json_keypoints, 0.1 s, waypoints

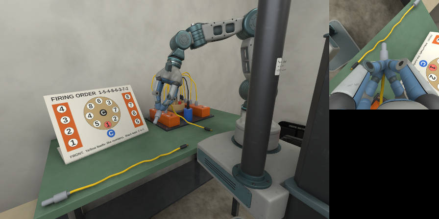R 257 288 209, -8 39 -92, 97 25 2, 1, tips 0 -7 160, 11 0 160, 0 13 158, -13 0 159. Base. Camera -284 476 355, 90 -33 -27, -36 -93 -5
{"arm": {"points": [267.5, 241.6, 318.8, 247.2, 285.6, 208.5, 267.5, 290.7, 208.8], "thumb": [0.0, -6.5, 159.6], "index": [10.6, 0.0, 159.6], "middle": [0.0, 13.3, 158.3], "ring": [-12.9, 0.0, 158.5]}, "base": [0.0, 0.0, 0.000]}

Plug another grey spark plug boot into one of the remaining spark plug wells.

{"arm": {"points": [293.8, 171.6, 339.4, 279.2, 189.1, 221.2, 295.7, 200.4, 222.5], "thumb": [0.0, 12.3, 148.3], "index": [-15.9, 0.0, 143.1], "middle": [0.0, -10.7, 143.8], "ring": [11.4, 0.0, 144.1]}, "base": [1.0, 0.0, 0.001]}
